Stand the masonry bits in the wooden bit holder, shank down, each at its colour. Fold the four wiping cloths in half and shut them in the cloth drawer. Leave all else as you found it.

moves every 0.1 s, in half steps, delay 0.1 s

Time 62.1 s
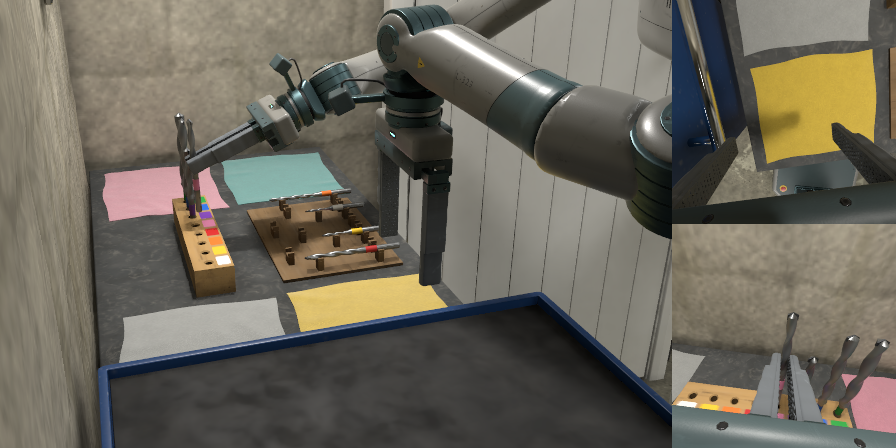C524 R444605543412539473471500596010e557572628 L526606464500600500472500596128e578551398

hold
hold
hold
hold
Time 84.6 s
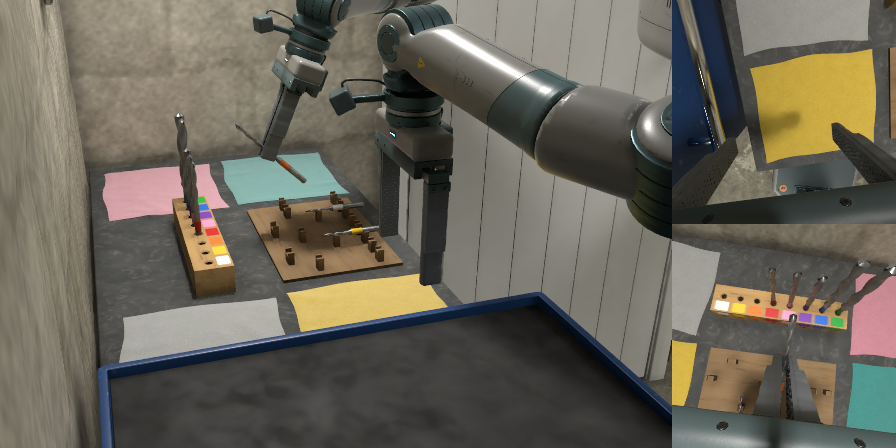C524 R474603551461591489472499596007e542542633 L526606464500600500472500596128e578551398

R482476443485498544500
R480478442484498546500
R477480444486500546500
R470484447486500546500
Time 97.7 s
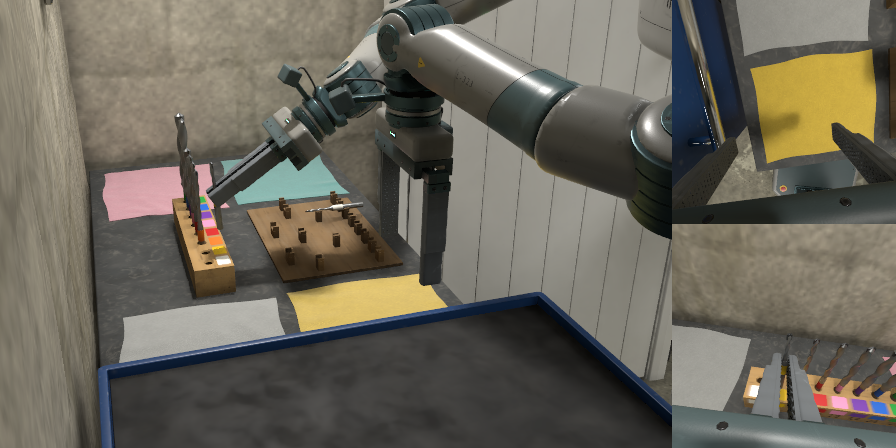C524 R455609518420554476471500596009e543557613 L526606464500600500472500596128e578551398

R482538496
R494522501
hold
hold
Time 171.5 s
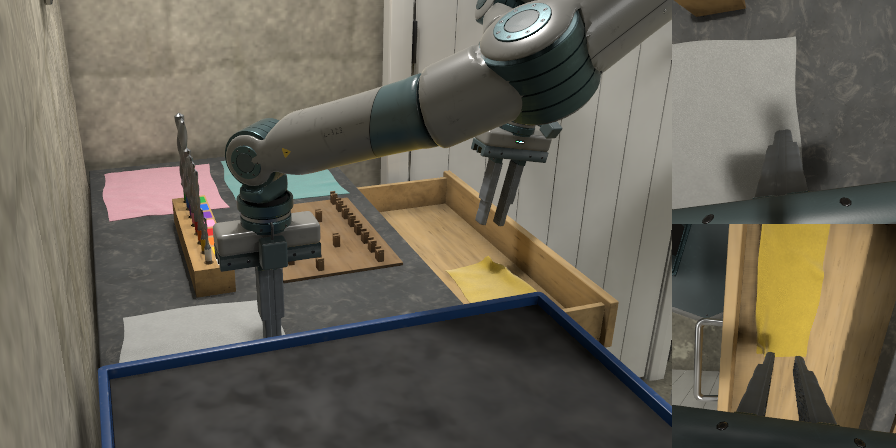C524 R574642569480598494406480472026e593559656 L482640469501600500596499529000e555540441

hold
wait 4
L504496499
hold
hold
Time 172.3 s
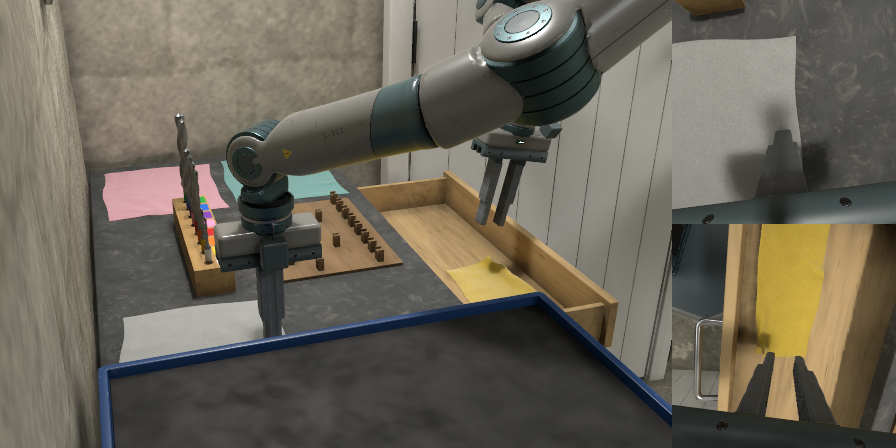C524 R574642569480598494406480472026e593559656 L482640469500600500596500529000e556540441

hold
L502498500
L502500500
L502502500
hold
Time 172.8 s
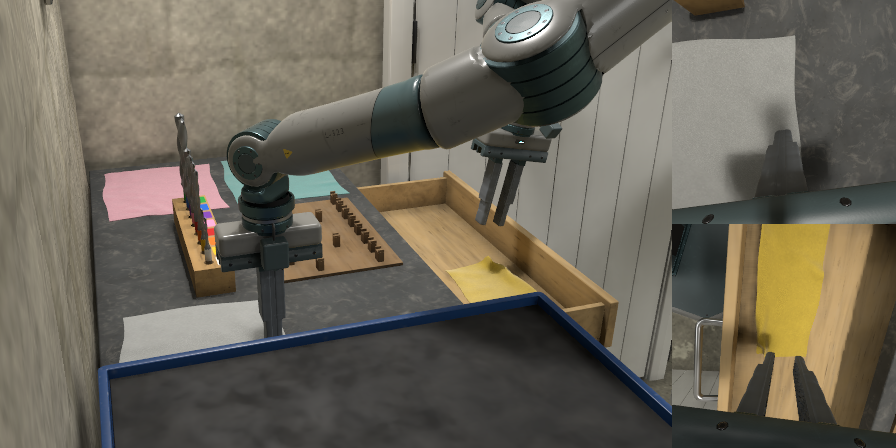C524 R574642569480598494406480472026e593559656 L482640468500600500596500529000e556540440

L502502500
hold
hold
L502500500
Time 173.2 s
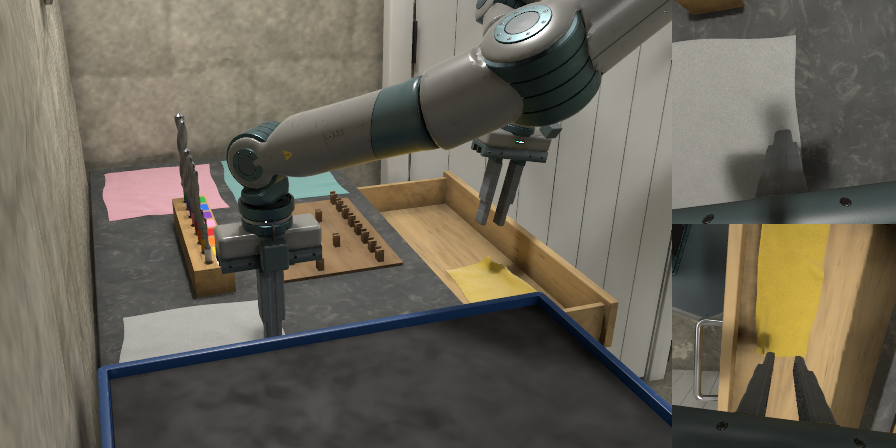C524 R574642569480598494406480472026e593559656 L482641469500600500596500529000e556540441

L504502501
L508502502
L512500503
L522500505
L531502509
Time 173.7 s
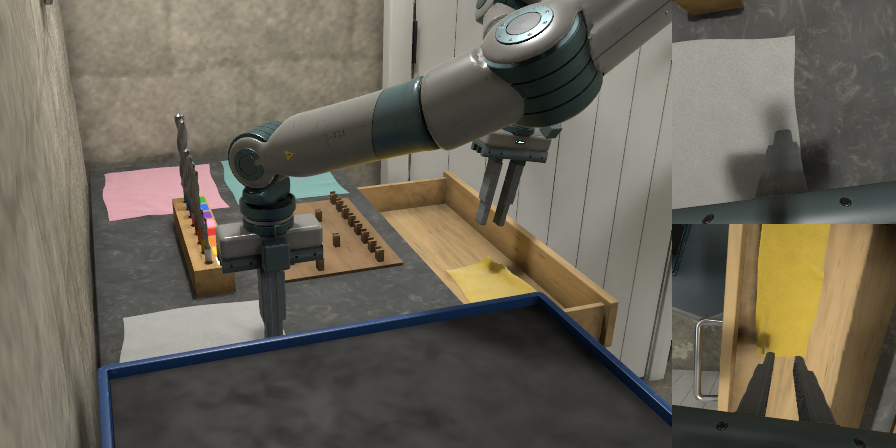C524 R574642569481598494406480472026e593559656 L483641469500600500596500529000e556540440

L541502511
L548502512
L554502516500498498500
L558502516
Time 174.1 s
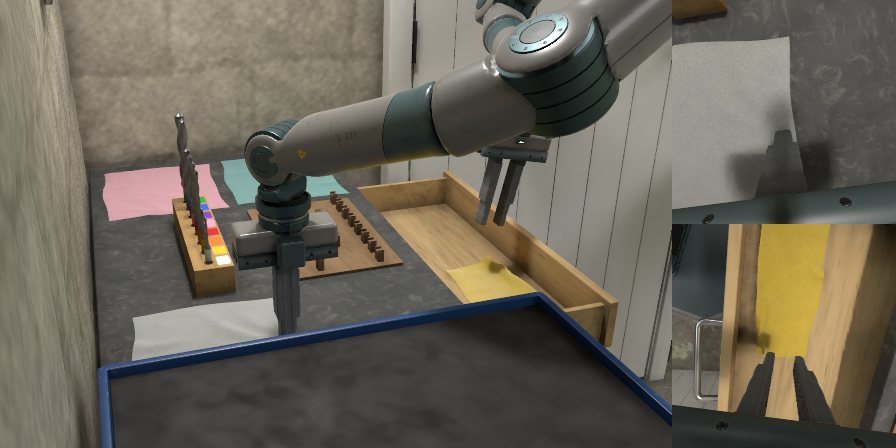C524 R574642569480598494406480472026e593559656 L488641470500600500596500529000e558541436

L560502517
L560502517
L562502517
L560502517
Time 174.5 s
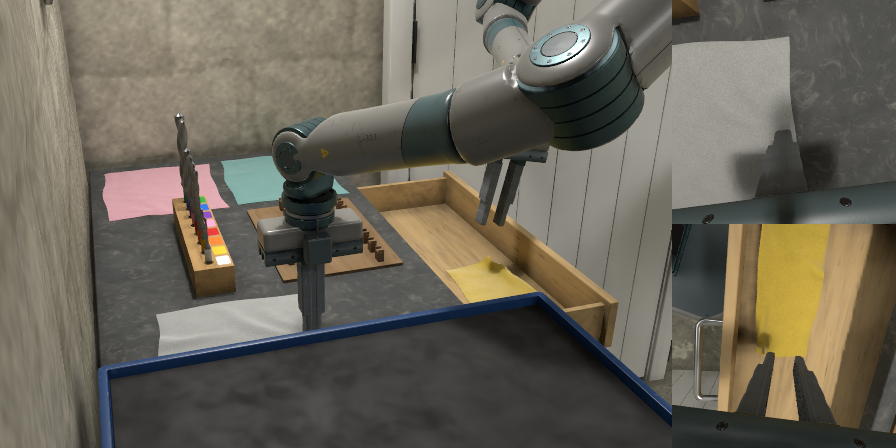C524 R574642569481598494406480472026e593559656 L496641473500600500596500530000e563543430

L560502517500498500500
L560502517
L560502517
L562502517
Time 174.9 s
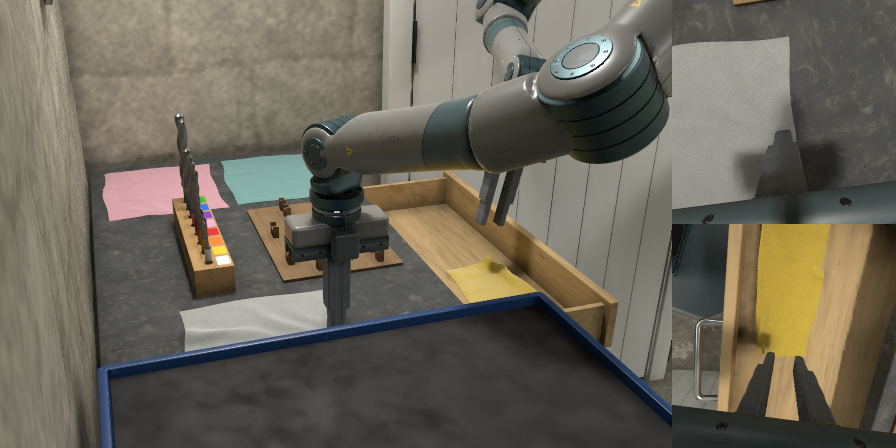C524 R574642569480598494406480472026e593559656 L505641476499600500595501530000e568545425

L562502517
L562504517
L559502519
L560502517500498498500
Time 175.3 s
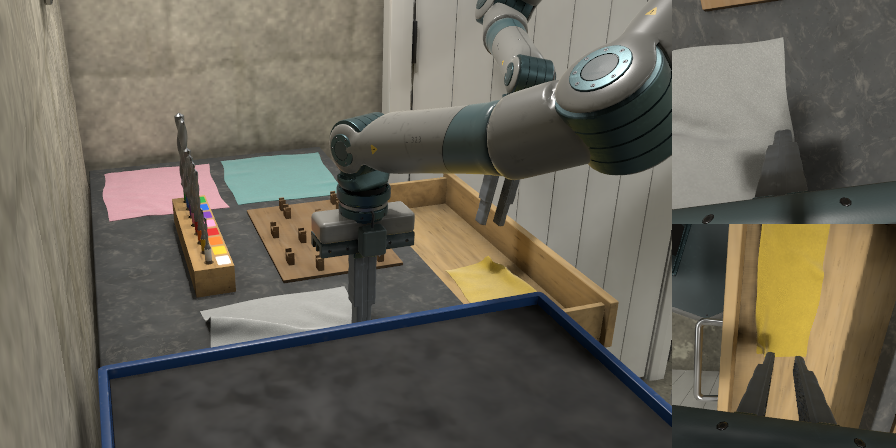C524 R574642569480598494406480472026e593559656 L513641478499600500595501531000e570546422

L562502517
L562504517
L560502517
L560502517
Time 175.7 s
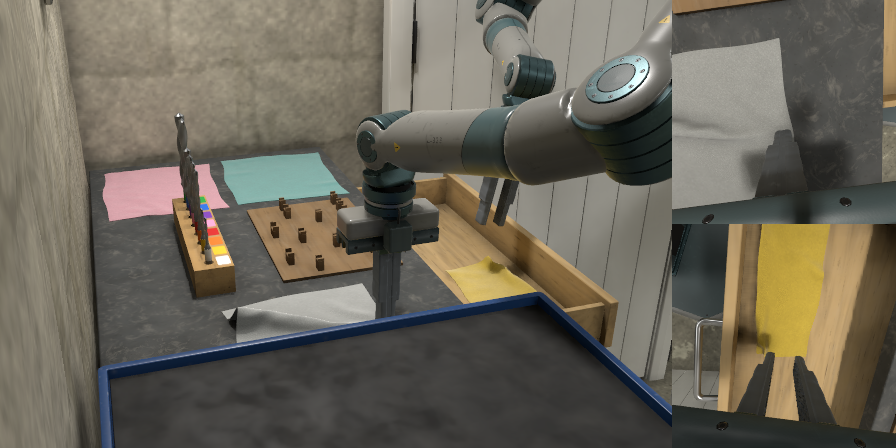C524 R574642569480598494406480472026e593559656 L521641481499600500595501531000e574548420

L562502517
L560504517500498498500
L560502517
L556502516
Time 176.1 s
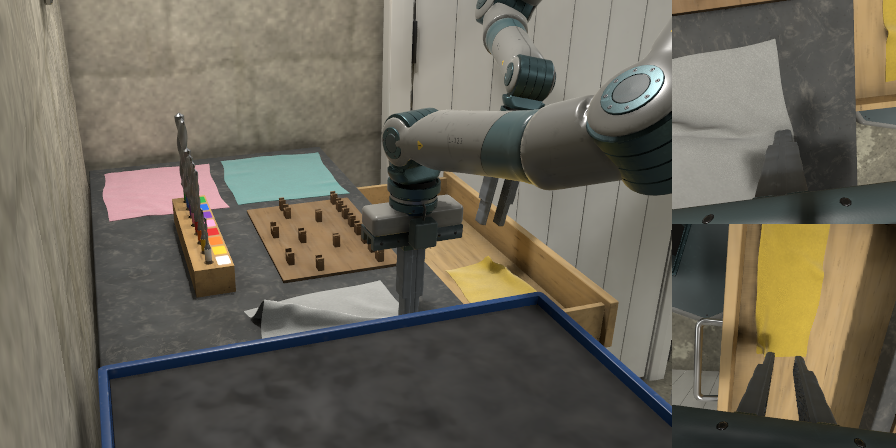C524 R574642569480598494406480472026e593559656 L530641484499600500595501532000e577549418

L550502515
L540502513
L533504509
L525504505
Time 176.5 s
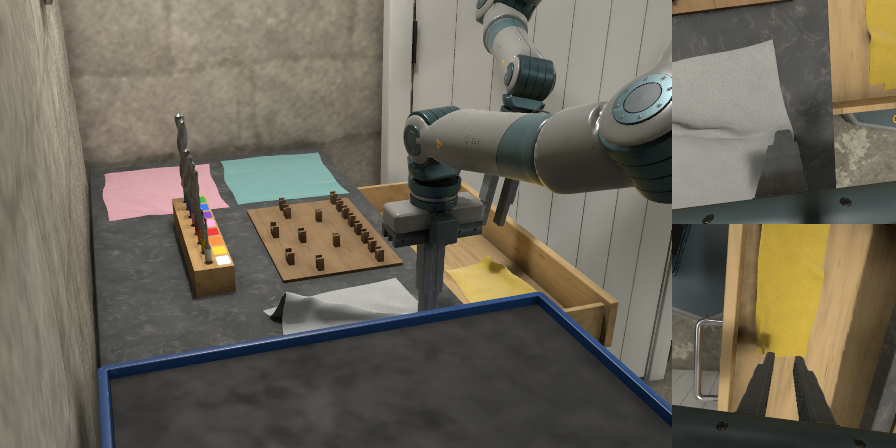C524 R574642569480598494406480472026e593559656 L536641486500600500595500532000e580551417

hold
hold
hold
hold
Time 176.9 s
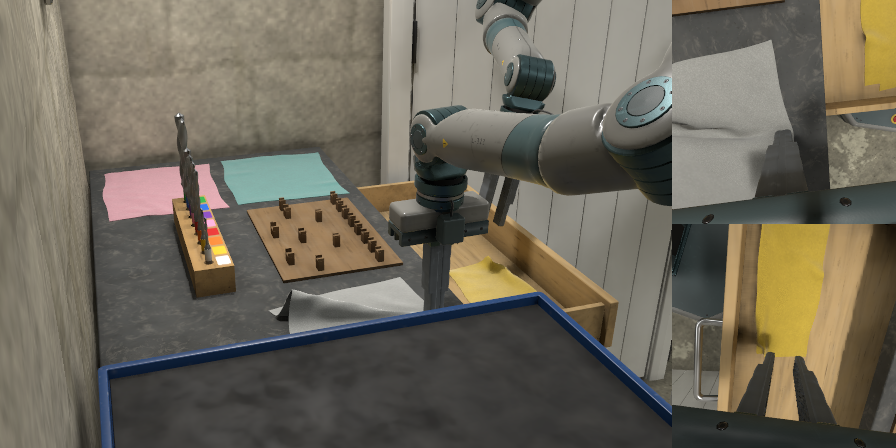C524 R574642569480598494406480472026e593559656 L538641487500600500595500532000e581552416

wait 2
R500498498 L508502500
R493490492500500498500 L506494499
R483480484500498498506 L506486499
R466464468501498494500 L501470496500502498500
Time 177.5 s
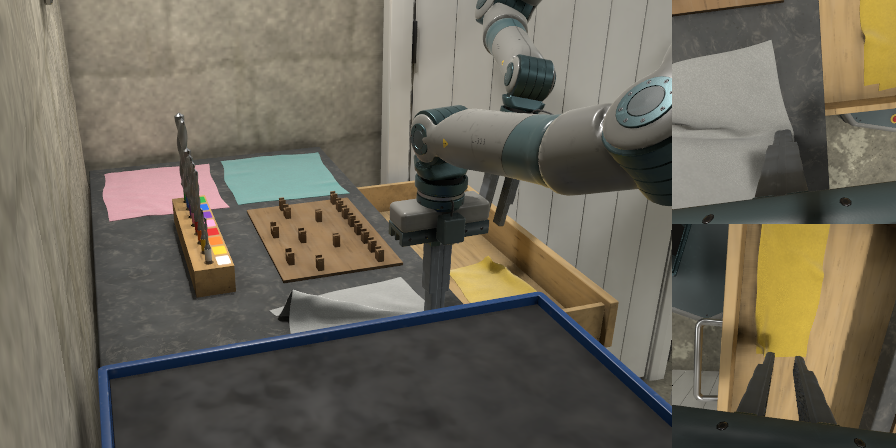C524 R574642569481598494406480472026e593559656 L539641487500600500595500532000e581552416

R453452453504498493505 L496454491500504500510
R437442440504496491500 L491446484500506500508
R433438432504496491504 L487446477500506498504
R428440427504494491500 L480450469500508498500
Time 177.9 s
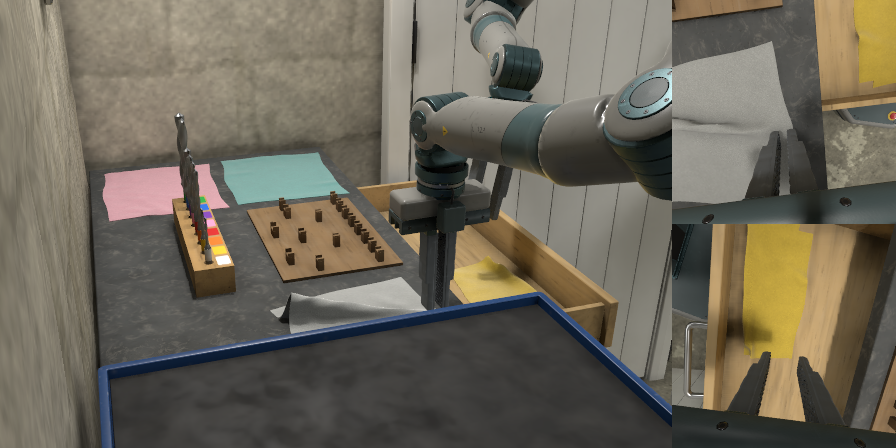C524 R567636563484599495406483470037e585558650 L538635485500600500595500531009e580549414

R428444423504496491504 L476456460500508500510
R427450419504494491500 L473466455500510500500
R426456415502494490504 L470474451500510500509
R427464411502494490500 L468482448500510500500
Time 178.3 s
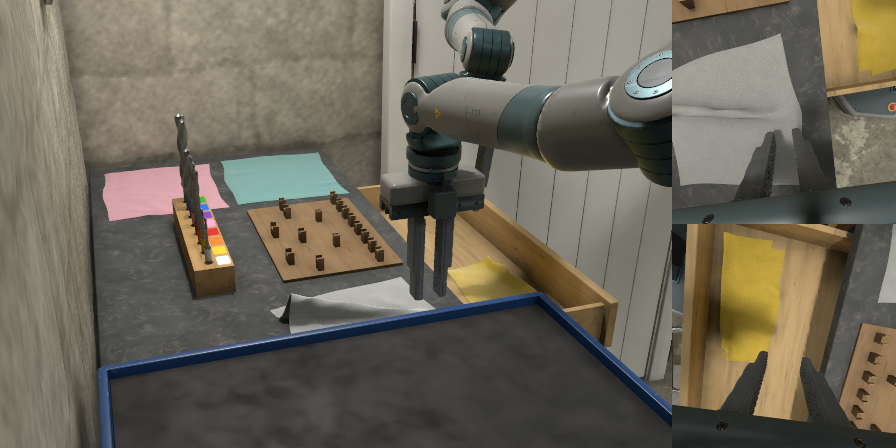C524 R554626550490599497406490467049e569556634 L534628479501600500597499526032e579543409

R427472411502494490503 L467490446500510500509
R427478409504494493500 L467496446500512500500
R428484407502494492500 L467502446500512500508
R426488406501494494500 L468510448500510500500
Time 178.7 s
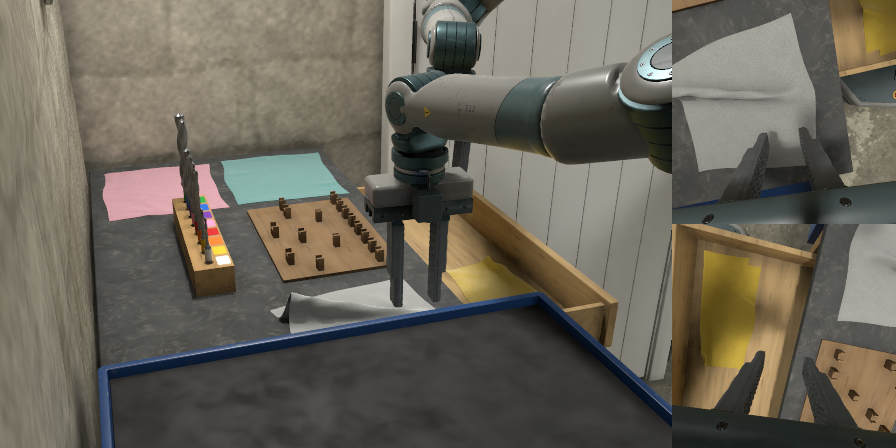C524 R543622537495600499407495464052e561554622 L529626471501600500598499521041e579540406

R424492406501494494504 L470520451500510500505
R424496408501492496500 L472530457500508500500
R421500410500492498500 L477540464500506502500
R421504412 L485546474500506502500
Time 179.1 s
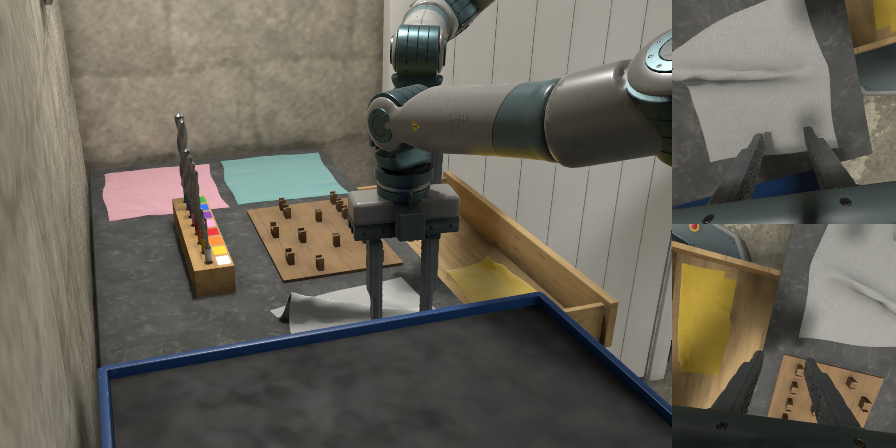C524 R531621522499600500408499461056e554551604 L524629463502600500599498515054e580538404

R420510415500494500500 L491546484
R419524419 L496540491
R424538425500494502500 L499532496
R437556440 L500524500
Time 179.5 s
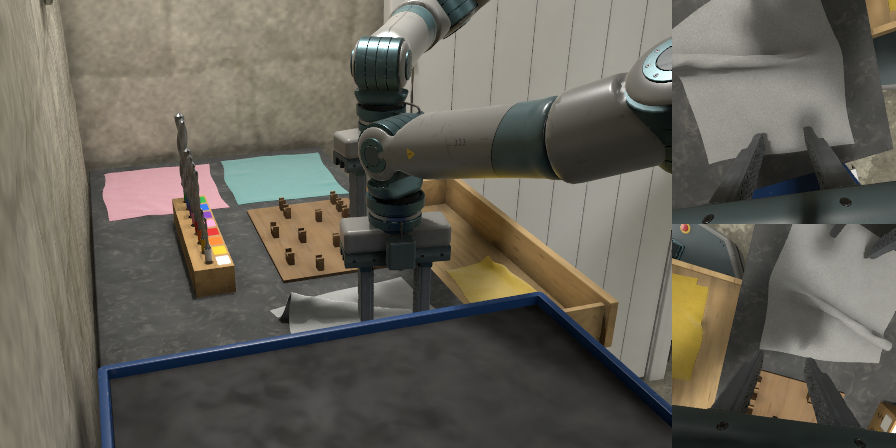C524 R518623508501600501410501457056e550547586 L521637460501600500599499513054e580540406

R454564455 L502516500
R471566473 L502508502
R484560486
R493548496
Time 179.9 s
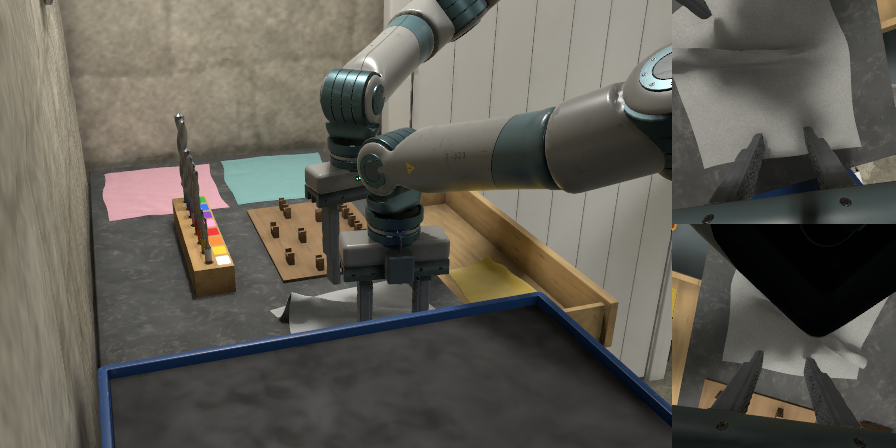C524 R509633499501600501410501456056e552545570 L521640459501600500599499513054e580542407

R498534500
hold
hold
hold
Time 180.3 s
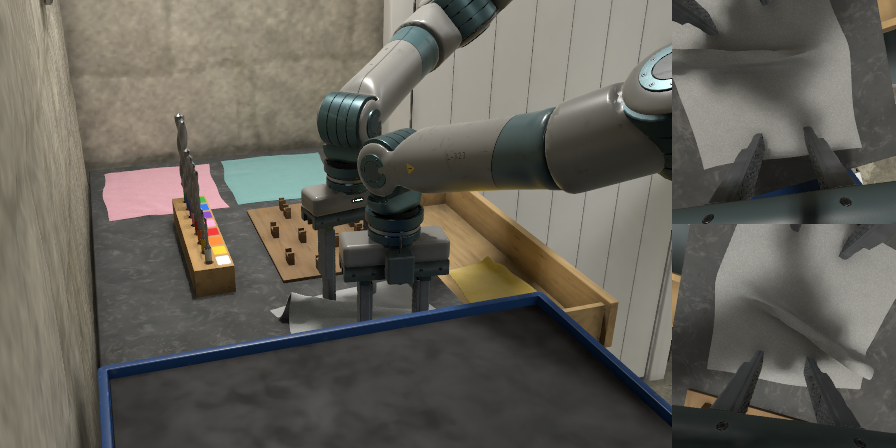C524 R508639498500600501410500456056e554546566 L521640459501600500599499513054e580542407

hold
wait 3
R503498503 L501498504
hold
R503498505
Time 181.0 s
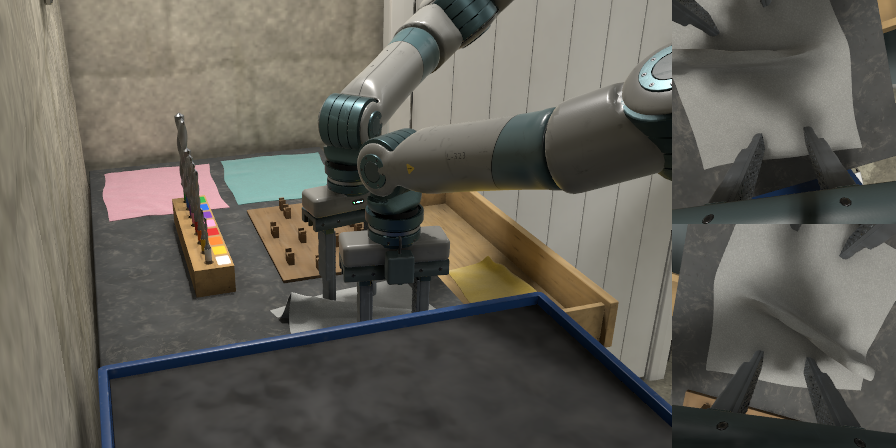C524 R508640498500600500410500456056e554546566 L521640459501600500599499513054e580542407

hold
hold
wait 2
R500502500498498500500 L500498500
R498506500 L496500501500500502500
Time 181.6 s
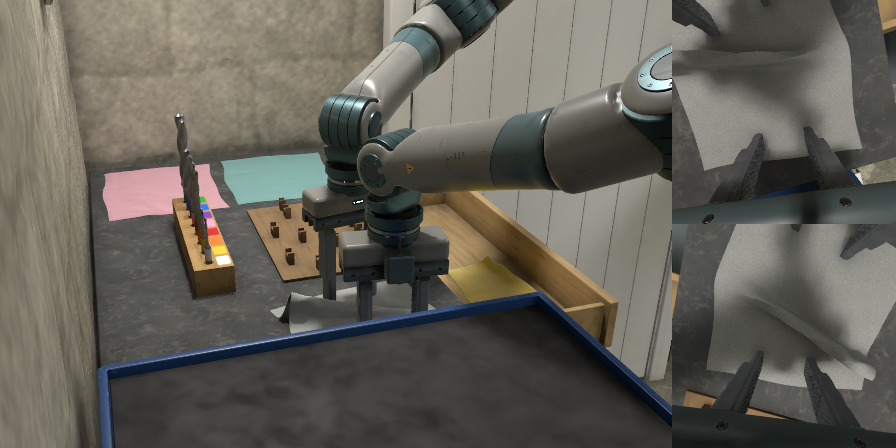C524 R508640499500600500410500456056e554547566 L521641460501600500599499513054e580542407

R498508500 L496502501
R500508500
R502506500
R502508500 L502502500
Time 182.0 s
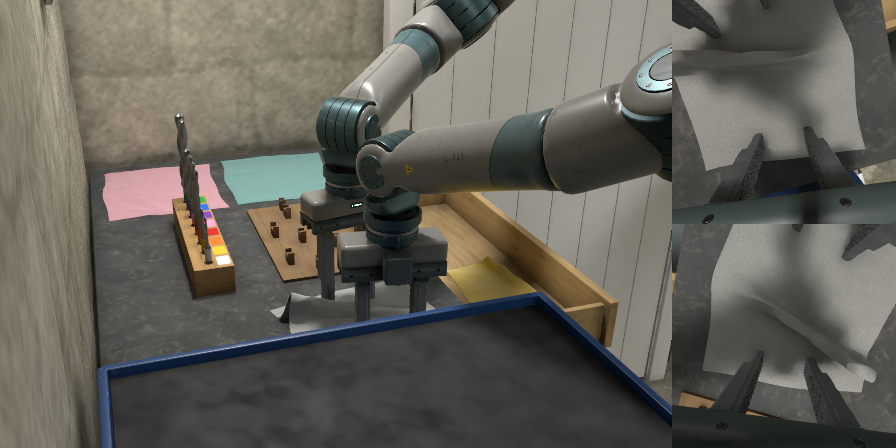C524 R508641498500600500411500455056e555547565 L520641460500600500599500513054e580542408

R502506500
L502504500
R502504502
hold
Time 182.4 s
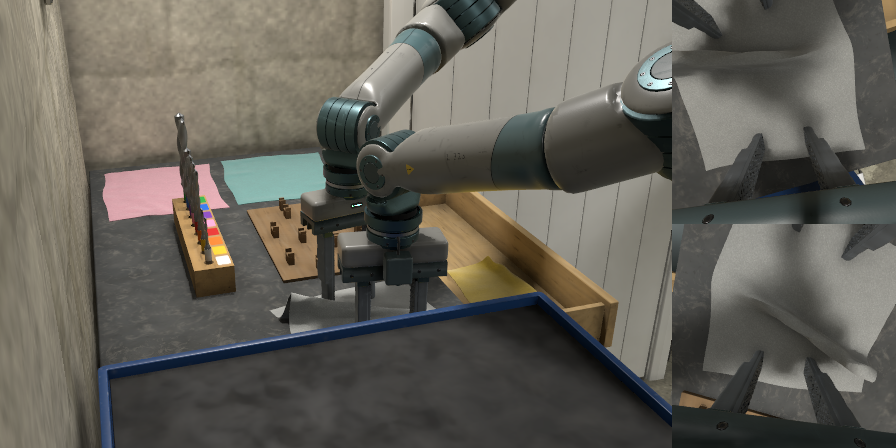C524 R508641498500600500411500455056e555546564 L520641460500600500599500513054e580542408

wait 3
R503502503500502500500
R503504505500504500500 L504504499500498500500
R505504507500506500500 L507504497500494500500
R508504512498510500500 L511504494500490500500
R509504516498512500500 L516504491498488500500
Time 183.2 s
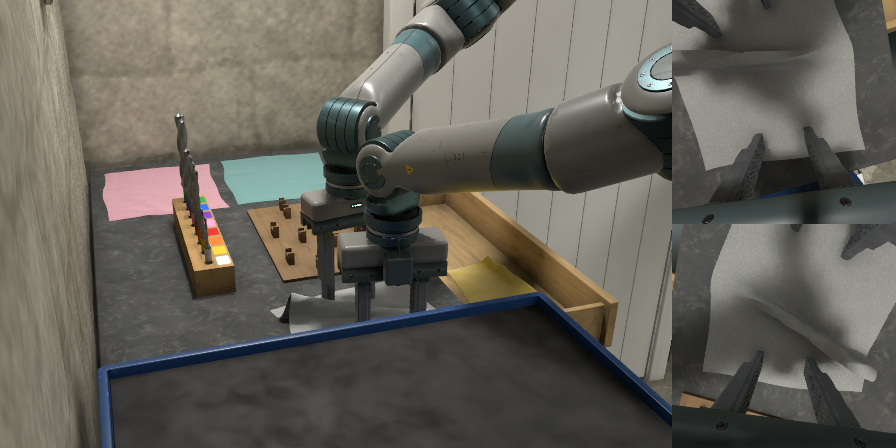C524 R508641498500600500410500456056e555547564 L520641460500600500599500514054e580542408

R512504521500514500500 L521504490498486500500
R513504523500516500500 L523504489498486500503
R513506523500516500500 L523504489500484500503
R513506523500516498500 L522504490500486500500
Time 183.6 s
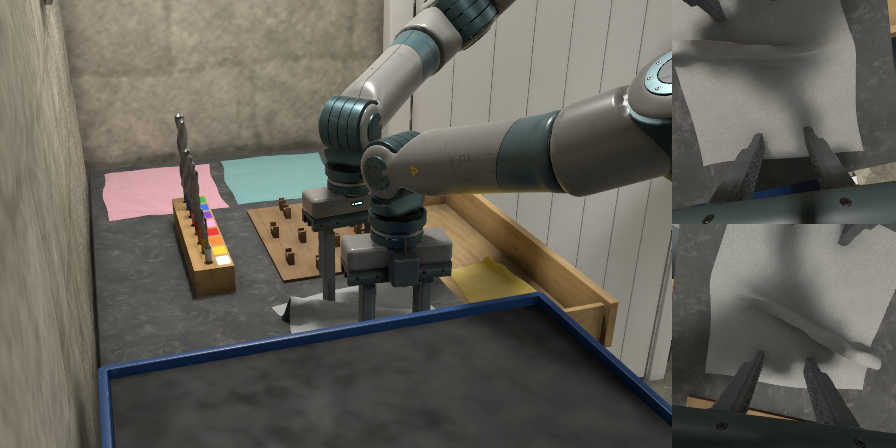C524 R508641500500600499407500462055e555548568 L522641458500600500598500520056e582542406

R512506521500514498500 L521504490500488498500
R510506519 L518504492498490498500
R509506516502508500500
L511504496498494500497
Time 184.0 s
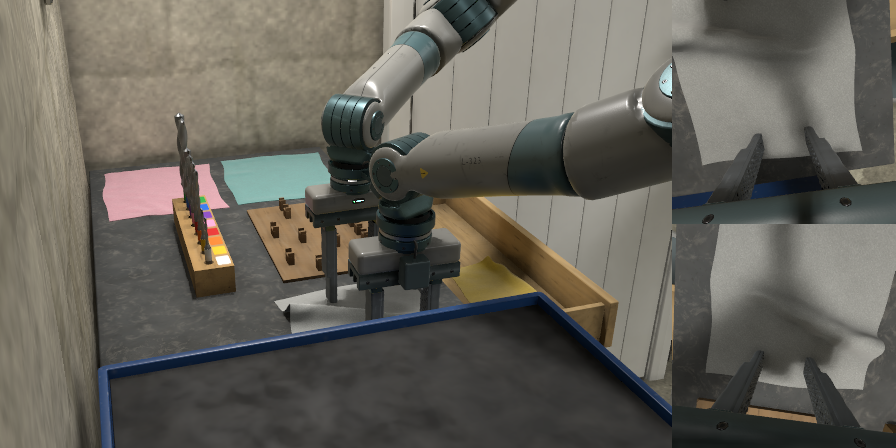C524 R510641502500600499405500469055e555549571 L524641457500600500596500527056e584543405

R508508512
hold
hold
L506504499500500500503
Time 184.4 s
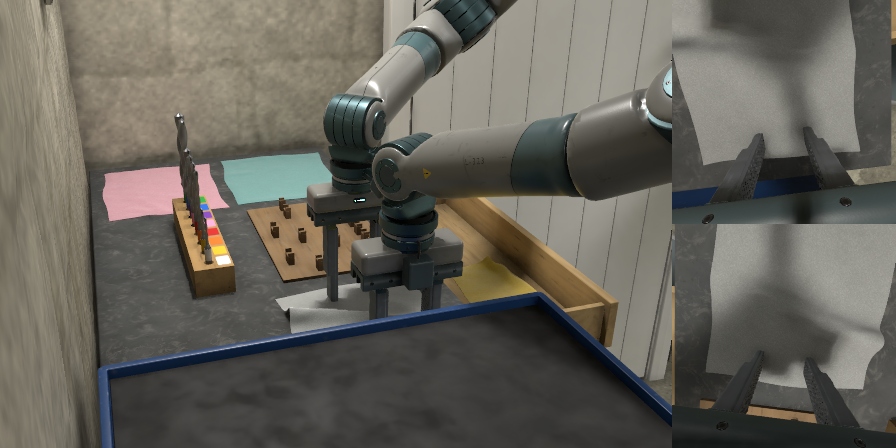C524 R510641503500600499404499471055e555550572 L525641457500600500596500530053e584543404

hold
hold
hold
hold
hold
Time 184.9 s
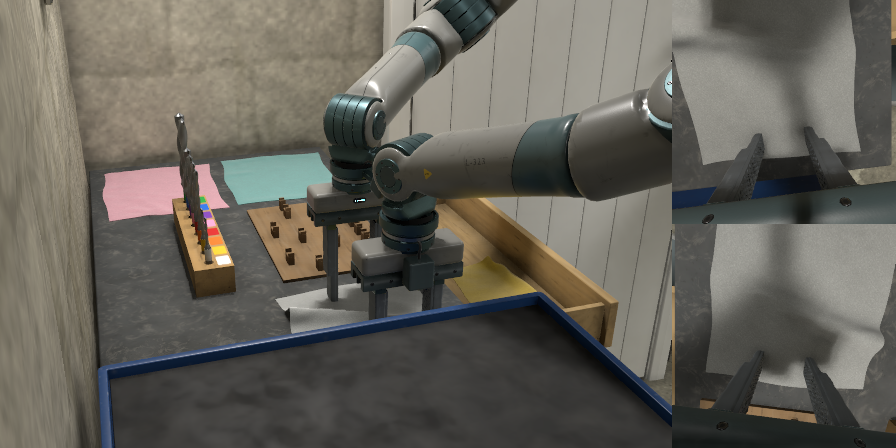C524 R510641503500600499404500471055e555550572 L525641457500600500596500530055e585543404

R504508509 L507506497
R500508510 L505504495
hold
R497508512
L503506497
L503506497
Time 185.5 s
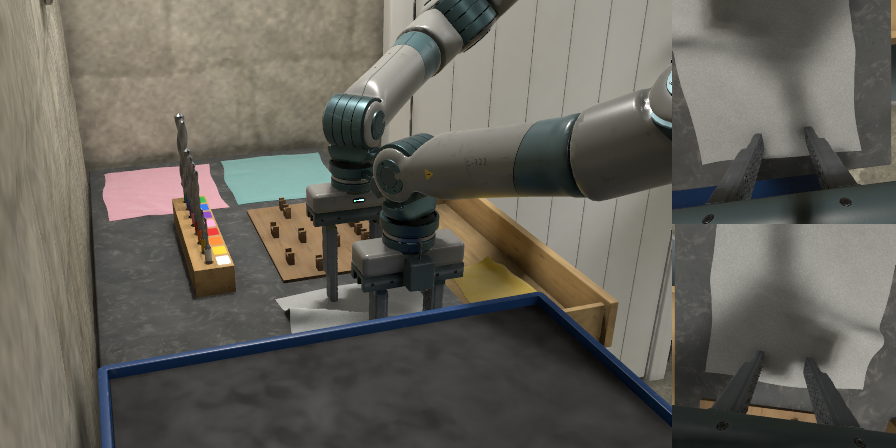C524 R510641503500600499404500471055e555550571 L525641456500600501595500530056e585543404

R500506510
hold
hold
R500506510
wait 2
R500508510500500500496 L503504497498500500495
hold
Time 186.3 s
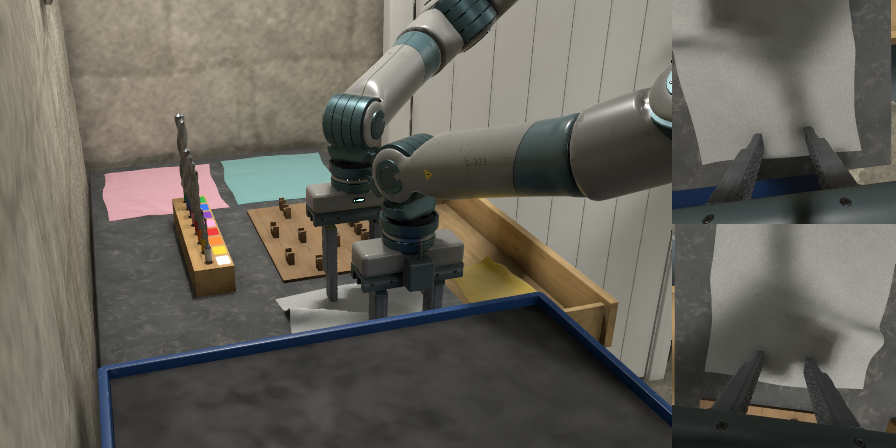C524 R510641503500600499404500471055e555550571 L525641456500600501595500530056e585543404

hold
R500506510502502500500
hold
hold
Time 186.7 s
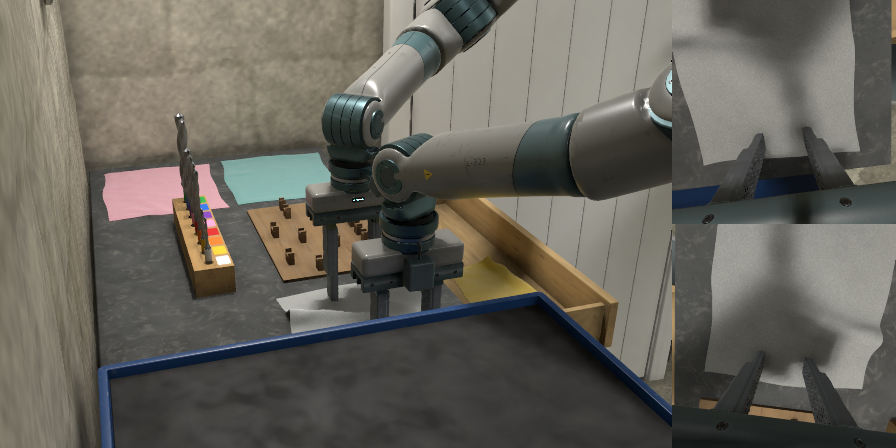C524 R510641503500600499404500471052e555550572 L525641456500600500595500530052e585543404

R500508508502500500495 L502504498498500500496
hold
R500506508
hold
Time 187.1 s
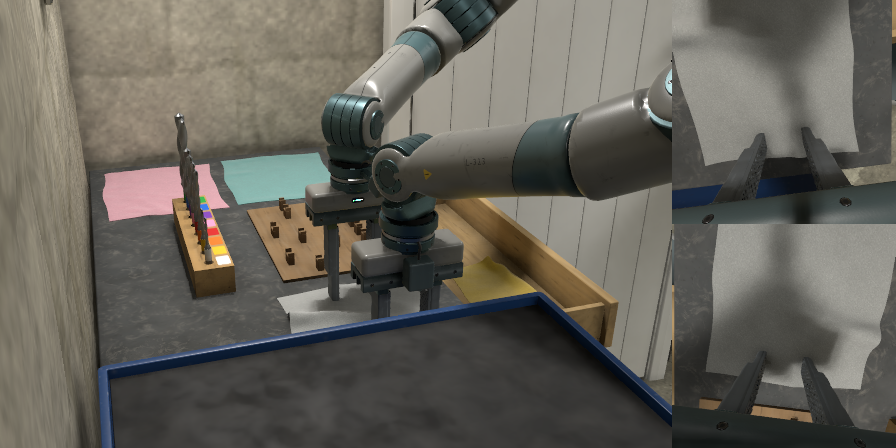C524 R509641503500600499404500471048e555550571 L525641456500600500595500530048e584543404

R500506508500500500495 L504504499500502500495
hold
R503508507 L504504501
hold
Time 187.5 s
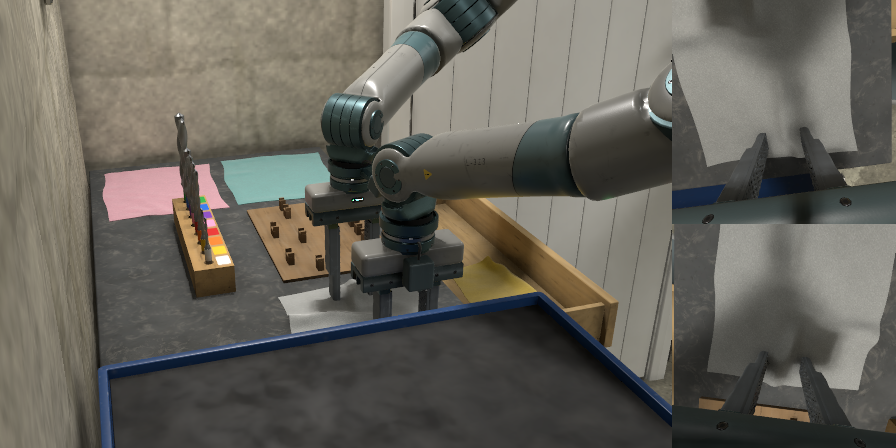C524 R509641503500600499404500471044e555550572 L525641456500600500596500529044e584543404

R503506507502502500495 L502504500500500500495
hold
L502506500
R501506506500500500500
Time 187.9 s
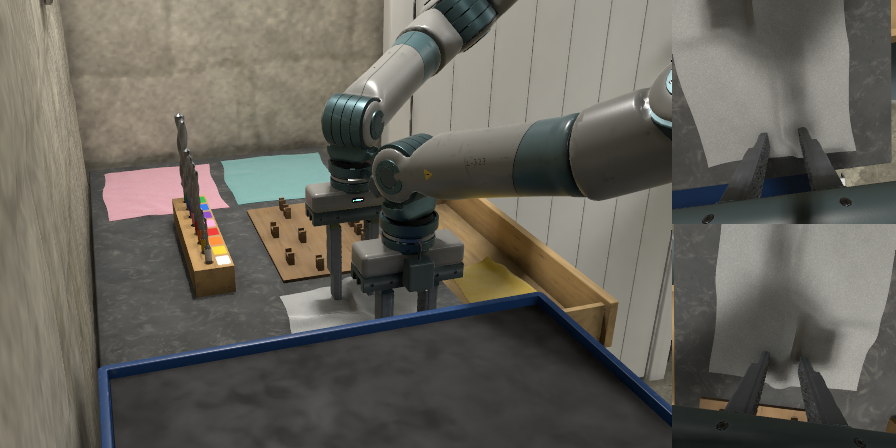C524 R509641503500600500404500472040e555550571 L525641456500600500596500529040e585543404

R501508506500500500495 L502504500498500500495
hold
R503506505
L502504500500500500500
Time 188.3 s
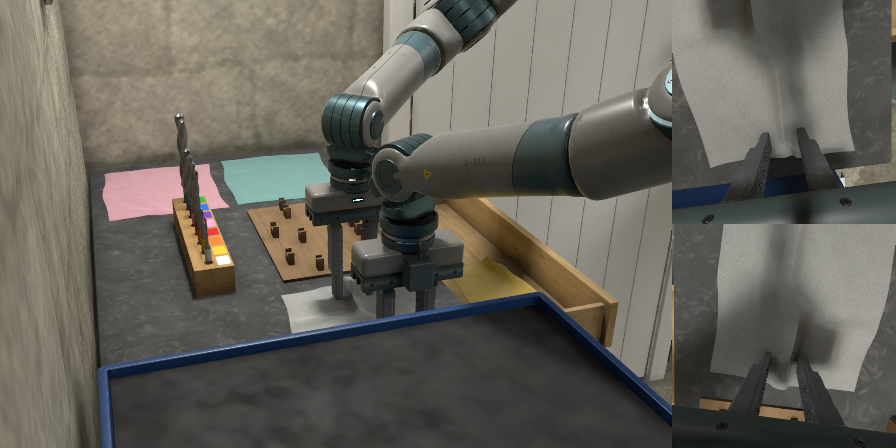C524 R509641503500600499404500472036e555550571 L525641456500600500596500529036e584543404

R503506505500500500495 L502504500500500500495
hold
hold
hold
R501506504500500500495 L503504503500500500495
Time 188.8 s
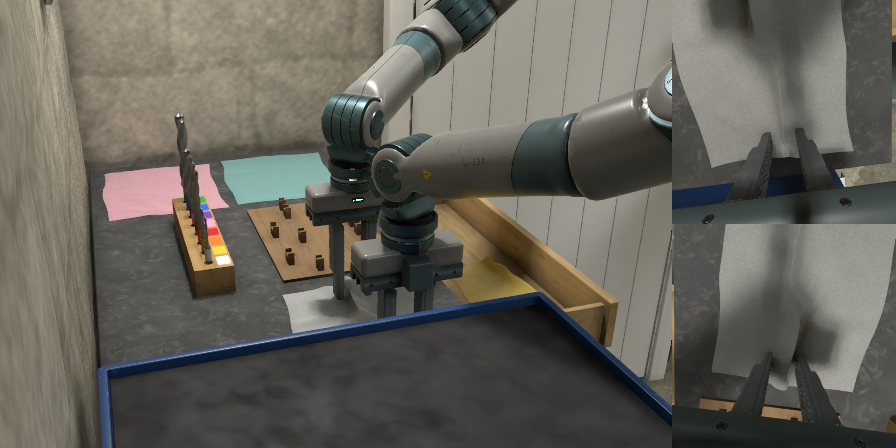C524 R509641503500600500404500472032e555550572 L525641456500600500596500529032e584543404

hold
hold
hold
R503506505500500500495 L503506503500500500495
hold
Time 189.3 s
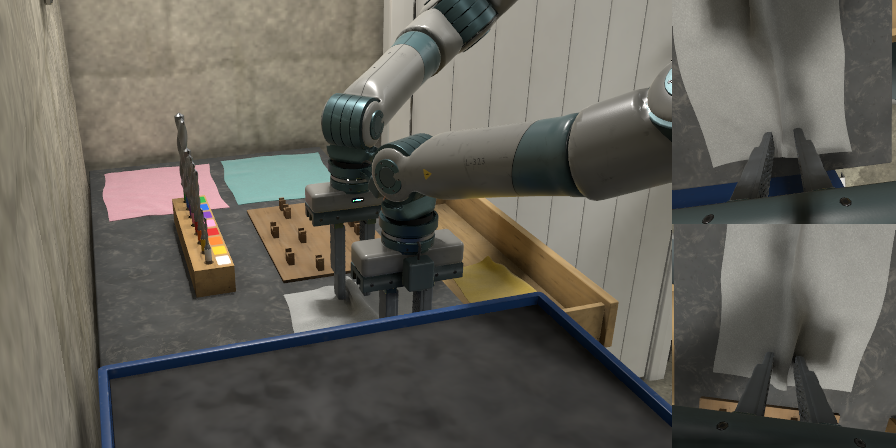C524 R509641503500600500404500472028e555550571 L525641456500600500596500529028e584543404

hold
L502504502
R503506505500500500495 L502504502500500500495
hold
hold
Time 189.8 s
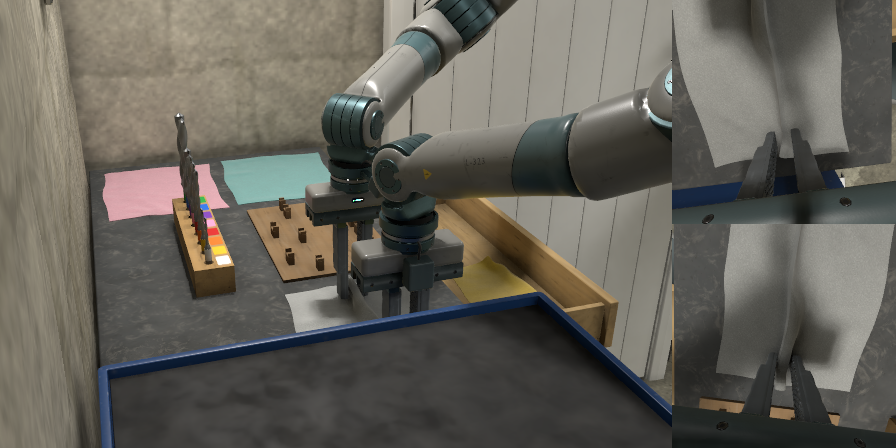C524 R509641503500600500404500472020e555550571 L525641456500600500596500529020e584543404

hold
R501504504500500500495 L503504503500500500495
hold
R501506504 L503504503
hold
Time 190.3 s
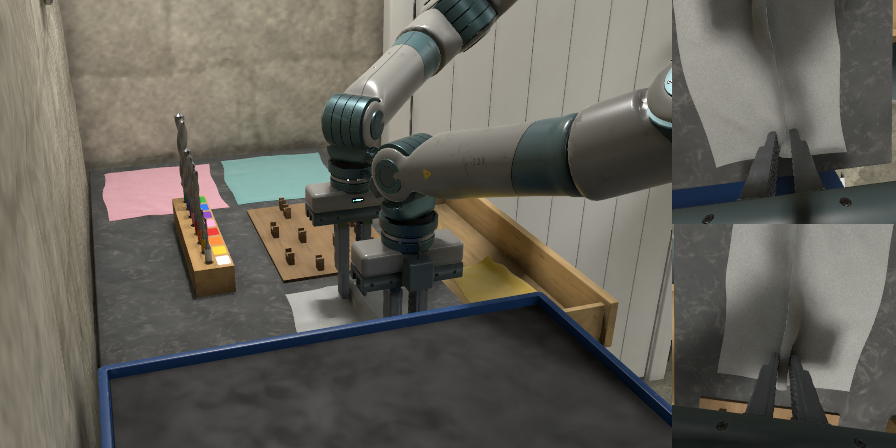C524 R509641503500600500404500471016e555550571 L525641456500600499596500530017e584543404

R503506505500500500492 L503504503500500500492
R503504505500500500492 L503504503500500500492
R503504505500500500494 L503506503
R503506505500500500494
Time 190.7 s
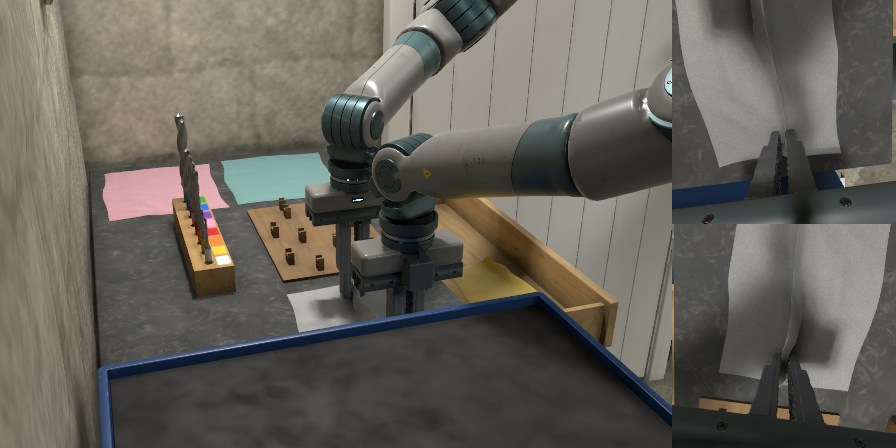C524 R509641503500600500404500471011e555550571 L525641456500600499595500530009e584543404

L503504503
hold
hold
hold
hold
L503506503
R501504504
L503504503
hold
R503506505
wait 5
L503506503
hold
L503504503
hold
hold
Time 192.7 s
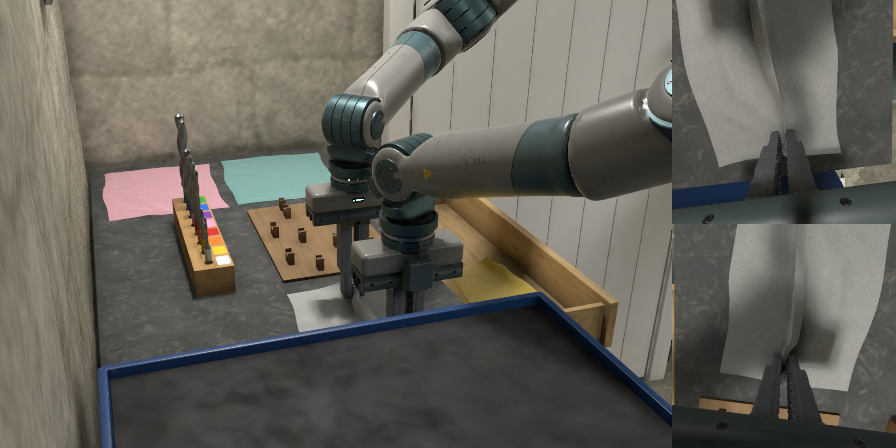C524 R509641503500600500404500471009e555550572 L525641456500600499595500530008e584543404

hold
hold
R501504504
hold
hold
R503506505
hold
hold
L503506503
hold
L503504503
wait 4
R501504504
hold
hold
R503506505
hold
hold
L503506503
hold
L503504503
hold
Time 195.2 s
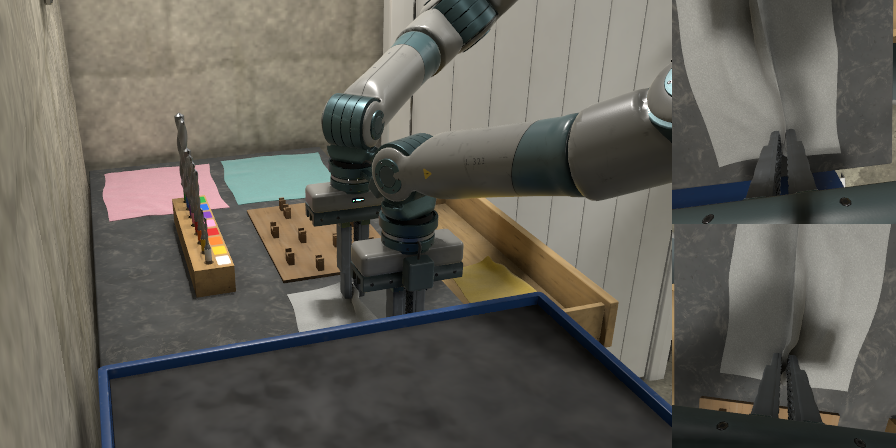C524 R509641503500600500404500471009e555550572 L525641456500600499595500530008e584543404

hold
hold
hold
R501504504
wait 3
R503500505 L503500503
R503494505 L503494503
R503482505 L503482503
R501470504 L504470501500502500495
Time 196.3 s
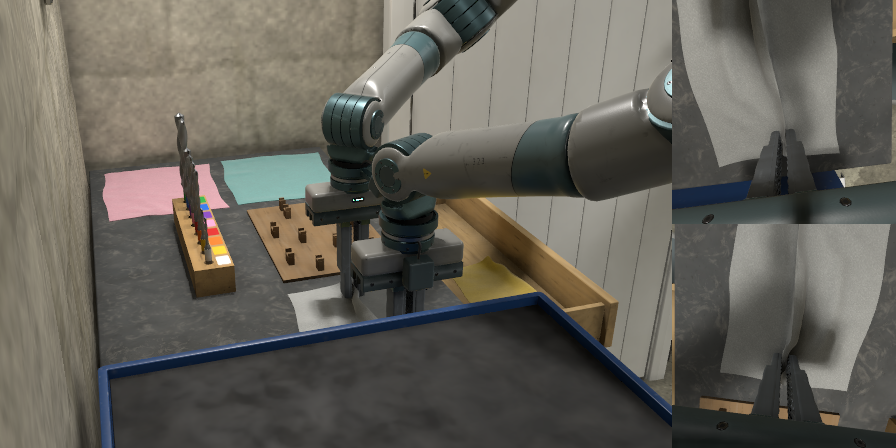C524 R509641503500600500404500471009e555550572 L525641456500600500595500530008e584543404

R502456502 L502456500
R503446503 L504446501500500500500
R503440503 L502440500
R502438502 L502436502
